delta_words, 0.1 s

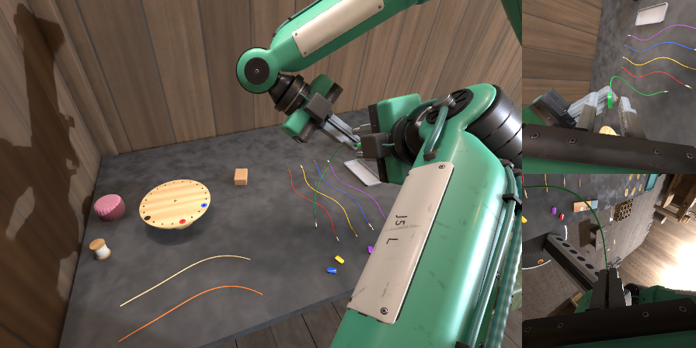R 161 250 416, 80 56 -21, 58 -64 50, 2. L 170 237 390, -14 53 84, 19 84 -51, 29. Camera 540, -1 61 79, 100 2 0

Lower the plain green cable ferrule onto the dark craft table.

R right 0 close 2 L right 0 tipaway 4 ccw 16 tipright 24
